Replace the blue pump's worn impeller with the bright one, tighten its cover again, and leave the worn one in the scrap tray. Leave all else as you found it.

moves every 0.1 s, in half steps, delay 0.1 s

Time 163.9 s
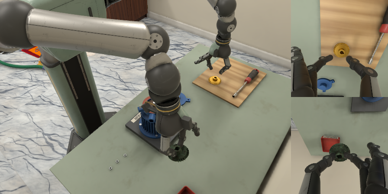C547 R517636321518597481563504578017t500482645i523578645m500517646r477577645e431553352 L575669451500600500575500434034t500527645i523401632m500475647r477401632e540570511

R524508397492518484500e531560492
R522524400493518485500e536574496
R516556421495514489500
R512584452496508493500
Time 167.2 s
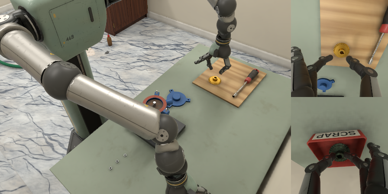C547 R523681299523594474574500568017t500482644i523578645m500517646r477577645e442591352 L575669451500600500575500434034t500527645i523401632m500475647r477401632e540570511

hold
hold
R494502502t500510497m500484494
Rt500499500m500499500
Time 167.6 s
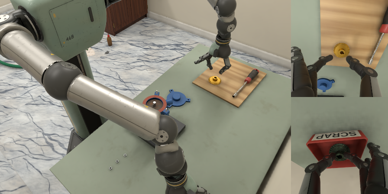C547 R523681299523594474574500568017t500482644i523578645m500517646r477577645e442591352 L575669451500600500575500434034t500527645i523401632m500475647r477401632e540570511

Rm500501500
hold
Rt500500499m500501500
Rt500499500i500502499m500501500r500502499
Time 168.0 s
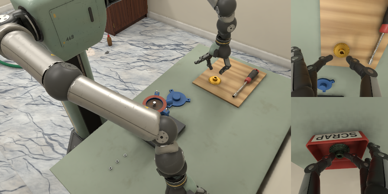C547 R523681299523594475574500568021t500480645i523578645m500519646r477577645e442591352 L575669451500600500575500434034t500527645i523401632m500475647r477401632e540570511

Rt500496500m500503500
hold
Ri500505498m500503500r500505498
Ri500512493r500514493
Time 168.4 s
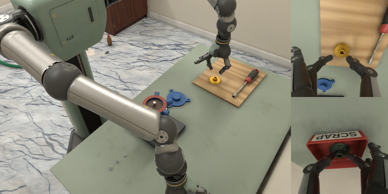C547 R523681299523594474574500568027t500477645i523580644m500521646r477580644e442591352 L575669451500600500575500434034t500527645i523401632m500475647r477401632e540570511

Rt500499500i500514492r500516490
Rt500499500i500513491m500501500r500515490
Ri500511492r500511492
Ri500509493r500507494
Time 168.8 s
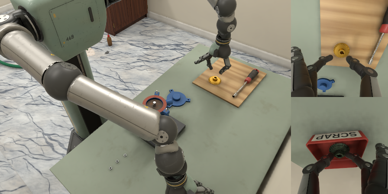C547 R523681299523594474574500568029t500476645i523596635m500523646r477598633e442591352 L575669451500600500575500434034t500527645i523401632m500475647r477401632e540570511

Rr500504496
R494488502i500504497r500503498 L498506497
R494470502 L500524493
R496446500 L501538490e510538482
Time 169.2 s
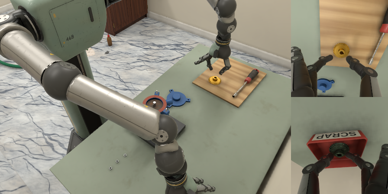C547 R523677299523594474574500568029t500476645i523603629m500523646r477603629e441589351 L576673450500600500575500434034t500527645i523401632m500475647r477401632e540571510

R494426502 L500540493
R475426513500486507500 L499534498
R442442532498462516500e447448458 L496524498
R413464546497444521500 L494516499
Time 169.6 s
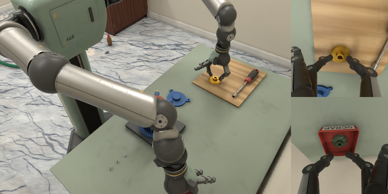C547 R518665302521595476564505577029t500476645i523603629m500523646r477603629e434578345 L576679449500600500575500434034t500527645i523401632m500475647r477401632e541577508

R400484552499434524500
R398496559500428526500 L497500499
R397500562500426526500
R397502562502426525500e440462481
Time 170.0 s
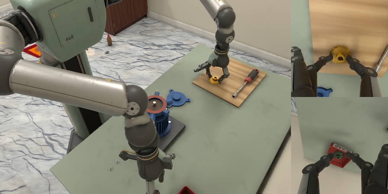C547 R496662314515598484516513598029t500476645i523603629m500523646r477603629e416568336 L576680449500600500575500434034t500527645i523401632m500475646r477401632e541577507

R398502559502426522500
R398502559506426520500
R394502561507424519500e438494481
R401500557508428516500e441500483
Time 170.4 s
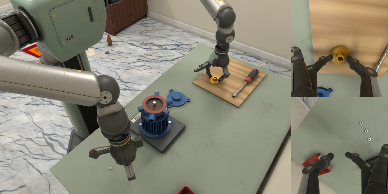C547 R474662328507599493459509591029t500476645i523603629m500523646r477603629e401562332 L576680449500600500575500434034t500527645i523401632m500475646r477401632e542577507

R409500551507434515500
R427502542508448512500
R450506530505464508500
R472508516503480505500 Lm500500501
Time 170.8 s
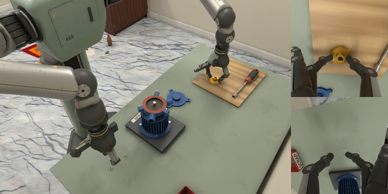C547 R458663337501600499426501567029t500476645i523603629m500523646r477603629e391561330 L576680449500600500575500434034t500527645i523401632m500475646r477401632e542577507

R487504506502492503500
hold
hold
Lm500499500
hold
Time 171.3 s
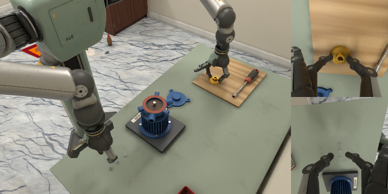C547 R458664338500600500424500566029t500476645i523603629m500523646r477603629e391561330 L576680449500600500575500434034t500527645i523401632m500475647r477401632e542577507

R500500500
R503500501 Lr500497498
hold
R498498501 Lr500496496
Lr500498498
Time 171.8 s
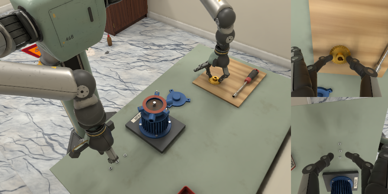C547 R458664337500600500425500566029t500476645i523603629m500523646r477603629e391561330 L576680449500600500575500434034t500527645i523401632m500475646r477398630e542577507

hold
Lt500496500m500503500
Lt500495500m500505500
Lt500495500
Lt500495500m500505500
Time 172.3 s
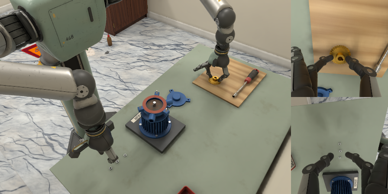C547 R458664337500600500425500566029t500476645i523603629m500523646r477603629e391561330 L576680449500600500575500434027t500523645i523401632m500478646r477398629e542577507

Lt500495500m500505500
Lt500495500m500505500
Lt500500499m500505500
Lt500495498m500506498
Lt500487495i500500499m500517493r500505504
Lt500479491i500503502m500527486r500506505
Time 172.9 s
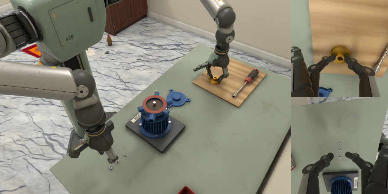C547 R458664337500600500425500566029t500476645i523603629m500523646r477603629e391561330 L576680449500600500575500434020t500521645i523401632m500483646r477398629e542577507

Lt500478491i500505504m500529485r500506505
Lt500484494i500505504m500521490r500506505
Lt500491497i500504503m500513495r500506505
Lr500507505
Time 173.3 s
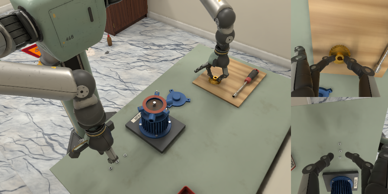C547 R458664337500600500425500566029t500476645i523603629m500523646r477603629e391561330 L576680449500600500575500434017t500519644i523409638m500484646r477405635e542577507

Lr500507504
Lr500505504
Li500501501r500506504
L499498503r500506503
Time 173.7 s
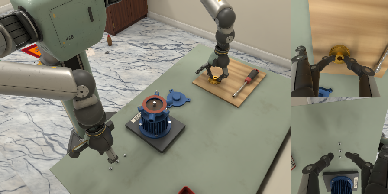C547 R458664337500600500425500566029t500476645i523603629m500523646r477603629e391561330 L576680449500600500575500434018t500519644i523411640m500483646r477413641e542577507

Lr500502501
Lr500501500
Lr500503501
hold
L498496501
L498482501r500503501
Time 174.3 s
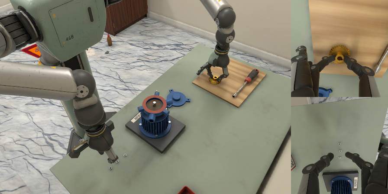C547 R458664337500600500425500566029t500476645i523603629m500523646r477603629e391561330 L576680449500600500575500434018t500519644i523411640m500483646r477419644e541577508

L498464501
L497440499t500490497m500515494
L496418500
L496400500t500488496m500518493
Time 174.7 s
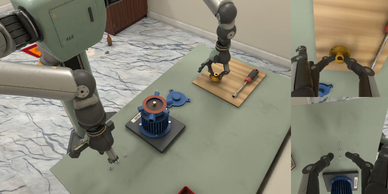C547 R458664337500600500425500566029t500476645i523603629m500523646r477603629e391561330 L576669449500600500575500434018t500519645i523411640m500483646r477422645e540573510

L497388499t500485495m500521491
L495382496t500483493m500524489e483436492
L490382492500504500500t500482492m500527487e476420482
L469396475500512500500t500480491m500530485e474424474
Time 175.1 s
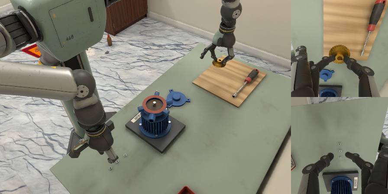C547 R458664338500600500425500566029t500476645i523603629m500523646r477603629e391561330 L576648449500600500575500434017t500518645i523411640m500483646r477422645e537559511

L445416455500522500500e474432467
L427450438503530501500e477446457
L416480428503534501500e486466452
L411496424500536500500e492482450
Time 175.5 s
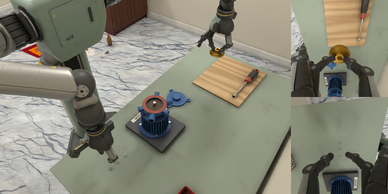C547 R458664338500600500425500566029t500476645i523603629m500523646r477603629e391561330 L564633439500600500562500422016t500518644i523411640m500484646r477422645e532548503

L410498423498538501500e493486448
L409498425498538501500e491486442
L409496425500538500500
L409496425500536500500
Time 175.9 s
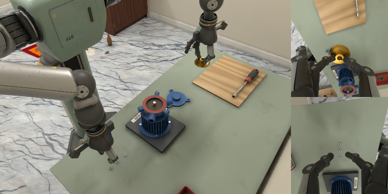C547 R458664337500600500425500566029t500476645i523603629m500523646r477603629e391561330 L542633420501600500534500406016t500518644i523411640m500484646r477422645e529544492

L411498424500536500500
L411498424498538501500
L411498424498538501500
L410498427500536500500e462490419
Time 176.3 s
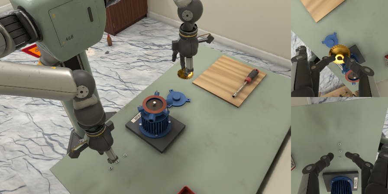C547 R458664337500600500425500566029t500476645i523603629m500523646r477603629e391561330 L525633405501600500510500401016t500518644i523411640m500484646r477422645e525542476

L410498427500538500500e457490418
L413496428498536501500e456494421
L422498434498534501500
L440508451500526500500
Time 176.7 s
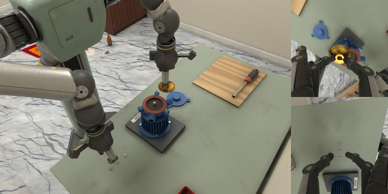C547 R458664337500600500425500566029t500476645i523603629m500523646r477603629e391561330 L504633387500600500480500402016t500518644i523411640m500484646r477422645e515540460

L461520468500516500500
L482526488498508501500
L496526500
L500514504
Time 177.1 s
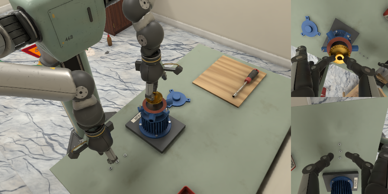C547 R458664337500600500425500566029t500476645i523603629m500523646r477603629e391561330 L499638383500600500472500404016t500518644i523411640m500484646r477422645e513543454

hold
L499498503
hold
hold
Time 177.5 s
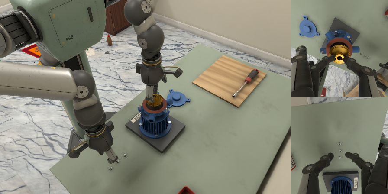C547 R458664337500600500425500566029t500476645i523603629m500523646r477603629e391561330 L499640383500600500472500404016t500518644i523411640m500484646r477422645e514544454

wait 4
L500496504
hold
hold
hold
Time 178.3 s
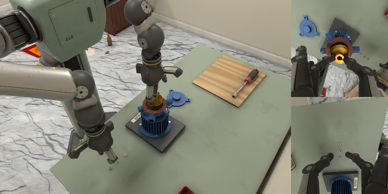C547 R458664337500600500425500566029t500476645i523603629m500523646r477603629e391561330 L499639383500600500472500404016t500518644i523411640m500484646r477422645e514544454

L498504504500504500500
L498512504500506500500
L499514503
L499510503
L499508503
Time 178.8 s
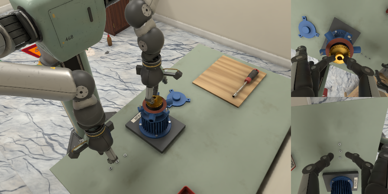C547 R458664337500600500425500566029t500476645i523603629m500523646r477603629e391561330 L499642383500600500470500405016t500518644i523411640m500484646r477422645e514545453

L500508504
L500508504
L500506504
L499502503
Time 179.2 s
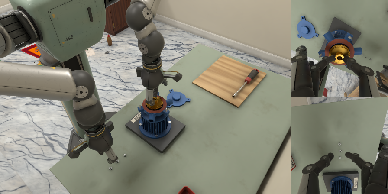C547 R458664337500600500425500566029t500476645i523603629m500523646r477603629e391561330 L499644383500600500470500405016t500518644i523411640m500484646r477422645e515546453

hold
hold
hold
L500504504
L500510504
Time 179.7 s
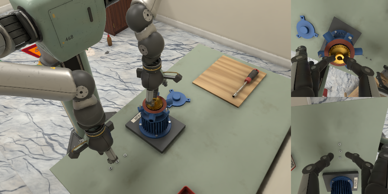C547 R458664337500600500425500566029t500476645i523603629m500523646r477603629e391561330 L499645383500600500470500405016t500518644i523411640m500484646r477422645e515547453

L499512503
L499508503
L499504503
hold
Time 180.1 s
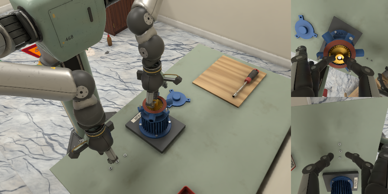C547 R458664337500600500425500566029t500476645i523603629m500523646r477603629e391561330 L499647383500600500470500405016t500518644i523411640m500484646r477422645e515548452

hold
Lt500485494m500523489
Lt500495498m500508497
Lt500501500m500500501
Lm500499500
Lt500501500
Lm500499500
Lt500503500m500498500
Lt500506500i500495497m500495500r500492496
Lt500507500i500493495m500494500r500486493
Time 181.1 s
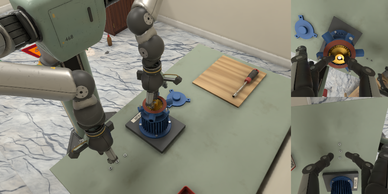C547 R458664337500600500425500566029t500476645i523603629m500523646r477603629e391561330 L499647383500600500470500405025t500522644i523409639m500480646r477418643e515548452

Lt500507501m500493501r500486492
Lt500506501m500494501r500487491
Li500496496m500495501r500488491
Li500496496
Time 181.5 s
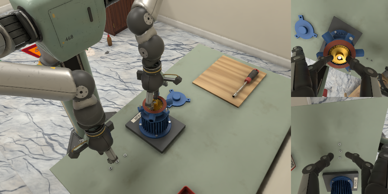C547 R458664337500600500425500566029t500476645i523603629m500523646r477603629e391561330 L499647383500600500470500405034t500527645i523405635m500475646r477402633e515548452

Lt500498500i500493494m500503500
Lt500491498i500495496m500513497r500502502
Rt500499500 Lt500485496i500499499m500522493r500506505
Rt500492503m500508503 Lt500483495i500505504m500524491
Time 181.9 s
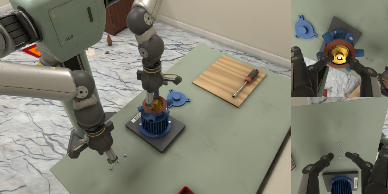C547 R458664337500600500425500566030t500475645i523603629m500523647r477603629e391561330 L499647383500600500470500405018t500520643i523403634m500484644r477402634e515548452

Rt500476505m500524504 Lt500485495i500507505m500520492r500506505
Rt500463503m500540502 L499500503i500505504m500520492r500507505
Rt500458499m500542498 Li500504502r500507505
Rm500530496 Li500505503r500505503
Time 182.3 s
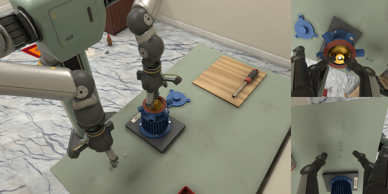C547 R458664337500600500425500566096t500445650i523603629m500559650r477603629e391561330 L499647383500600500470500405016t500519643i523409639m500485644r477409639e515548452

Rt500482496m500515496 Lm500521491r500504503
Rt500490496 Li500506503r500504502
hold
R499502503t500498498m500499499 L499496503t500490497i500503502m500516494r500501500
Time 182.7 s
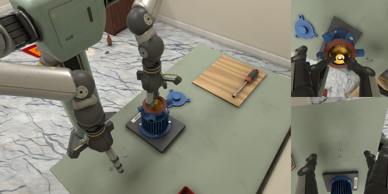C547 R458664337500600500425500566126t500427646i523603629m500573647r477603629e391561330 L499647383500600500470500405016t500519643i523416642m500485644r477415642e515548452

R499520503t500503499m500495500 L499478503t500497499i500498499m500505498r500498499
R499540503t500507500m500492500 L502458506500498500500t500500499i500496498m500499500
R499558503t500509500m500490500 L515454526500480500500t500501500
R499566503t500511500m500490500e513556487 L531464552500460500500r500499500
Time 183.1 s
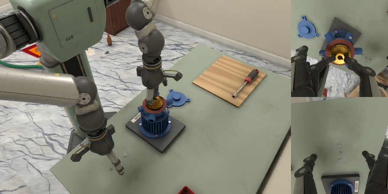C547 R458674337499600500425500566112t500434645i523603629m500563647r477603629e393566329 L501640387500600500480500402018t500520643i523413641m500484645r477412641e516545455

R500556504t500509500m500490500e510550489 L551484576498440501500t500503500i500497498m500497500r500498499e543498570
R500540504t500507500m500490500 L562500593498424501500t500507501i500491494m500492501r500492494e552510585
R502518503t500506500m500489500 L565508601501416502500t500511501i500489492m500487501e553520590
Rt500506499m500488500 L564512599501418502500t500512501i500489492m500487501r500495496e546524590
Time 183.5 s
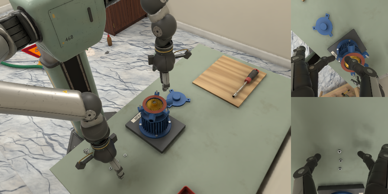C547 R458681337500600500425500566091t500442646i523603629m500551647r477603629e395573327 L515640406500600500535500406034t500527644i523404635m500475645r477408638e526546474

Rt500507499m500488496 L562520596500420500500i500492494m500491501r500489491e540528588
Rt500507499m500488491 L555534589500426500500i500495496m500495501e535534580
Rt500508500m500489487 L538566563502448499500i500498498
Rt500509498m500490488 L522594534502472499500r500496496
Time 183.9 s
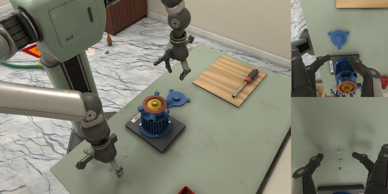C547 R458681338500600500425500566070t500449645i523603629m500536639r477603629e395573327 L525648421500600500572499430046t500533644i523399630m500469646r477400631e534553491

Rt500509495m500491492 L509602513r500498498
Rt500510491m500490496 L502592503500498500500i500497497r500498498
Rt500509489m500490499 L498570504
Rt500510488m500495500 L497544502r500496496e505522485
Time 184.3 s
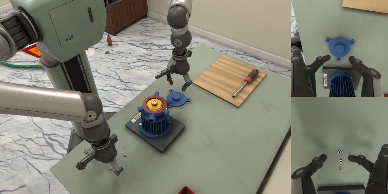C547 R458681337500600500425500566046t500461637i523603629m500525631r477603629e395573327 L526668422500600500575500434047t500534644i523400631m500469647r477400632e538565488

Rt500510492m500495500 L497522502e502508492
Rt500508496m500496500
Rt500507499
Rt500506500
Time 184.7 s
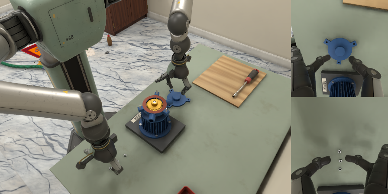C547 R458681337500600500425500566030t500472629i523603629m500520631r477603629e395573327 L526671422500600500575500434047t500534644i523400631m500469647r477400632e538565487

Rt500507500
Rt500505500
Rt500504500
Rt500500499m500497499
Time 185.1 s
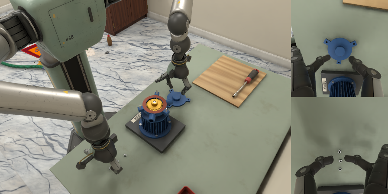C547 R458681337500600500425500566024t500478629i523603629m500519631r477603629e395573327 L526671422500600500575500434047t500534644i523400631m500469647r477400632e538565487

Rt500503498i500497502m500493497r500496503
Rt500499500i500500499m500500499r500500499
Rt500501501i500501499m500503501r500501499
Rt500501501
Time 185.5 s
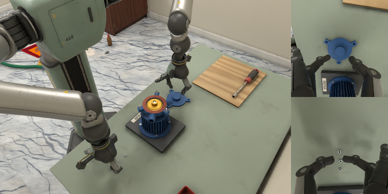C547 R458681337500600500425500566021t500478629i523602630m500517630r477601630e395573327 L526671422500600500575500434047t500534644i523400631m500469647r477400632e538565487

Rm500502501
L499500498
hold
L498498501
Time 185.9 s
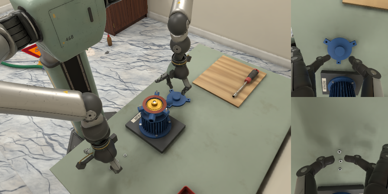C547 R458681337500600500425500566022t500479629i523603629m500519631r477603629e395573327 L526671422500600500575500434047t500534644i523400631m500469647r477400632e538566487

hold
hold
L499518503500498500500
L498538504
L497544502
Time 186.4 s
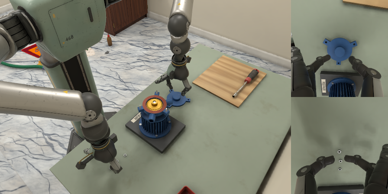C547 R458681337500600500425500566022t500479629i523603629m500519631r477603629e395573327 L526676422500600500576500435047t500534644i523400631m500469647r477400632e539568486

L498538501
L499532503
L499524503
L499512503
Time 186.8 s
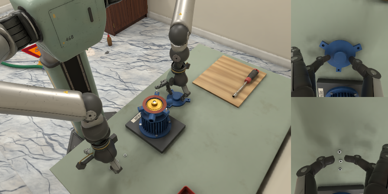C547 R458681337500600500425500566022t500479629i523603629m500519631r477603629e395573327 L526682422500600500576500435047t500534644i523400631m500468646r477400632e540572484

hold
hold
Lt500497501i500498498m500503501r500497497
Lt500496501m500504501
Lt500496500
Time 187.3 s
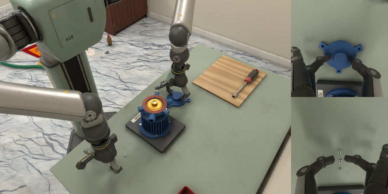C547 R458681337500600500425500566022t500479629i523603629m500519631r477603629e395573327 L526682422499600500576501435045t500532645i523400632m500469646r477401632e540573484

L498504501499500498500t500495500m500505500
L500504500t500495500m500505500
Lt500499500
hold
Lt500501500
hold
Lm500505500
hold
hold
Lm500505500
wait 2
Lt500496499m500505499r500497497
Lt500488497i500499499m500518495r500499499
